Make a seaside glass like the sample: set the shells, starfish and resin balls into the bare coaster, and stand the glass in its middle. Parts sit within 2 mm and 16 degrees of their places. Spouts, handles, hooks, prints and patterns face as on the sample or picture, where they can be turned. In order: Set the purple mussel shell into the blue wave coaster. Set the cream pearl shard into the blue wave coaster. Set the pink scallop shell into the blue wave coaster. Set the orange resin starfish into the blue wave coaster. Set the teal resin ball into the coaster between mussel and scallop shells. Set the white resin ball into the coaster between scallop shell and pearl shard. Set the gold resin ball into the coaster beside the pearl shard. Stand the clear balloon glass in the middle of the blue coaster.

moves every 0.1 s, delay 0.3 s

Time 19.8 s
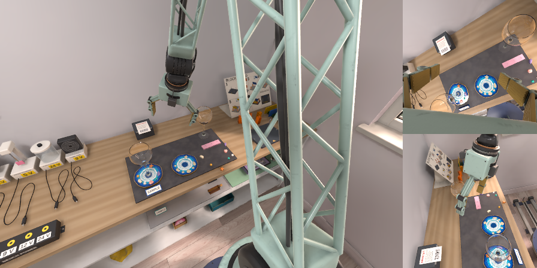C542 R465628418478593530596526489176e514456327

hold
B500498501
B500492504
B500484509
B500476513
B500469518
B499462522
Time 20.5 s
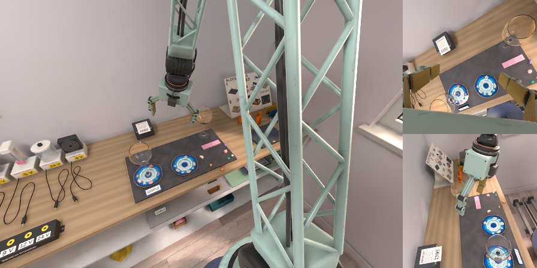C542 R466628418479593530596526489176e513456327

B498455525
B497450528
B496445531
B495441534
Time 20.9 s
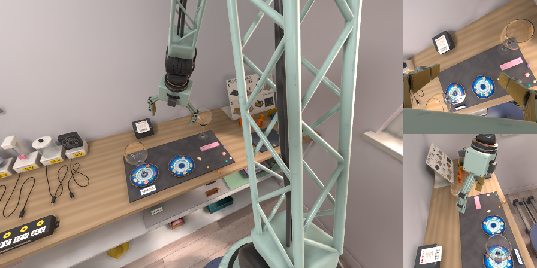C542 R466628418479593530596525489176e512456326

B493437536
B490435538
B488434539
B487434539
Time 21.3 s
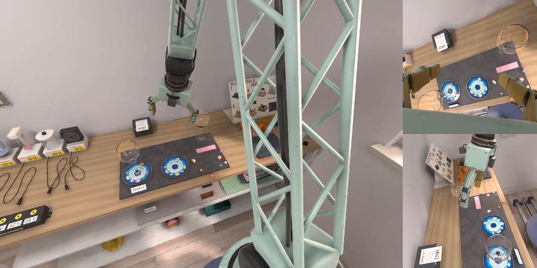C542 R466628418479593530596525489176e511456326

B485435539
B483437538
B483439537
B482443536
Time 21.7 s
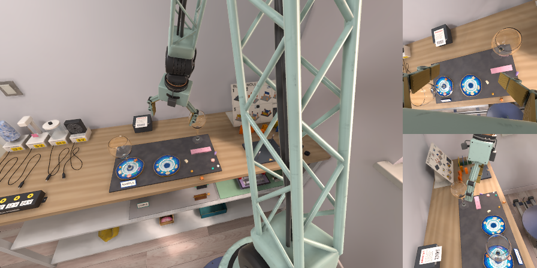C542 R466628418479593530596525489176e511456327

B481447534
B482453531
B483458528
B484463525
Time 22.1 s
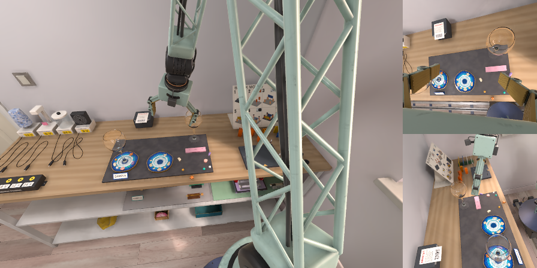C542 R466628418479593530596525489176e511456327

B485469522
B488476518
B491482513
B494488508
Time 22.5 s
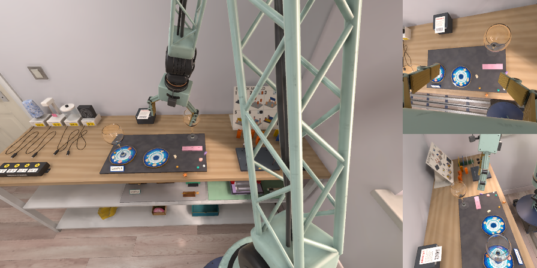C542 R465628418479593530596525489176e512456327

B497494504
hold
hold
hold
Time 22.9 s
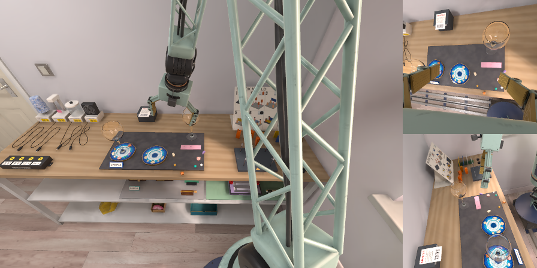C542 R465628418478593530596526489176e513456327

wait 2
R504505500499501500460
R509511500498502499460
R517518501497504499460
R523523501495507499500
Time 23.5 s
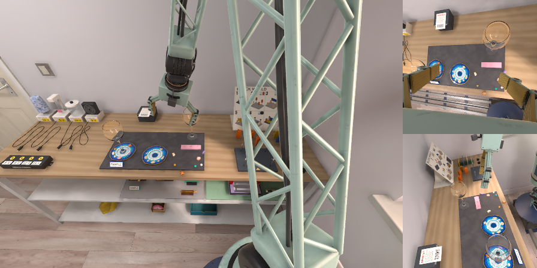C542 R465628418478593530596526489176e514456327

R531530502493510498460
R536534502492513497460
R540537501491515497460
R541538502491516497460
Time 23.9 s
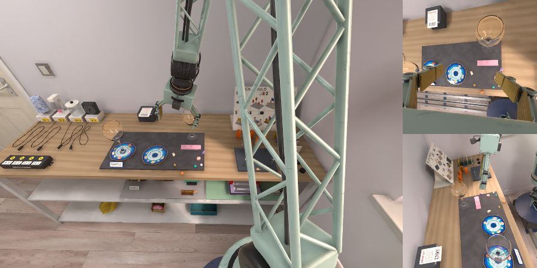C542 R472635419481594527595524483152e514459333

R540540502491516496460
R537541501492516495460
R533541502493514494460
R528541503493512495460
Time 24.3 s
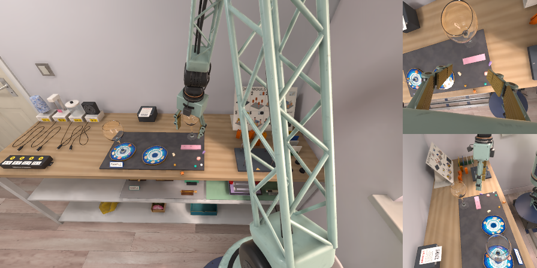C542 R488650419488598517590518461106e516466347

R521539502494510495460
R515535501495507496473
R508529501497504497500
R505524501498502498500
